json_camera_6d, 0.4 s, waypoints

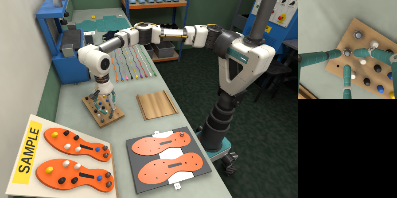R -201 67 856, -1 74 68, -60 -54 58, 28, tips 0 -20 199, 18 10 199, -18 10 199. Base. Camera 1529, 2 -74 -67
{"arm": {"position": [-0.201, 0.067, 0.856], "rotation": [-0.799, 0.399, -0.449, -0.601, -0.545, 0.585], "gripper": 0.028, "thumb": [0.000, -0.020, 0.199], "index": [0.018, 0.010, 0.199], "middle": [-0.018, 0.010, 0.199]}, "base": [0.000, 0.000, 0.000]}

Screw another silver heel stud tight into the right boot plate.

{"arm": {"position": [-0.201, 0.089, 0.874], "rotation": [-0.805, 0.394, -0.443, -0.593, -0.549, 0.590], "gripper": 0.028, "thumb": [0.000, -0.020, 0.199], "index": [0.019, 0.009, 0.199], "middle": [-0.018, 0.010, 0.199]}, "base": [0.000, 0.000, 0.000]}
